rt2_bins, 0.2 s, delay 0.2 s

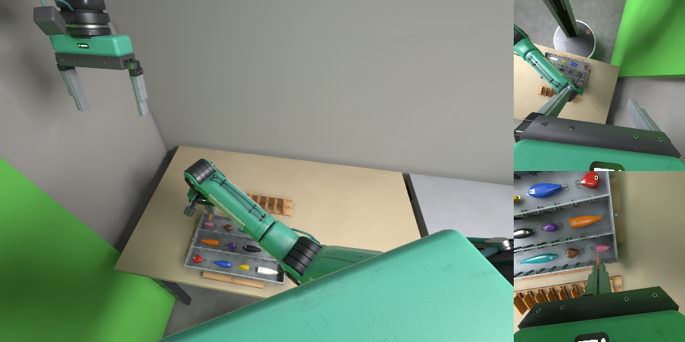R 578 -6 915, 0 0 -100, 47 88 0, 1. L 583 117 1380, -24 13 -96, 41 91 2, 110. Base. Head -19 50. Camera 129 -24 1649, 60 -21 -77, -32 -95 0

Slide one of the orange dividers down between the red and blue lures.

0 93 140 128 128 128 128 254 128 128 128 128 128 128 0 128 128 128 128 128
